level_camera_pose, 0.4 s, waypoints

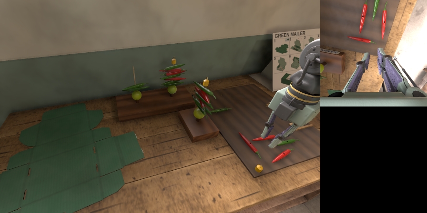R 330 369 295, -1 100 0, 48 0 -88, 21. Base. Camera 1357, 0 65 76, 100 0 0
R582592324499600500548500412021 B500500500

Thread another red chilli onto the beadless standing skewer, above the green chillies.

R607610326500600500548500412021
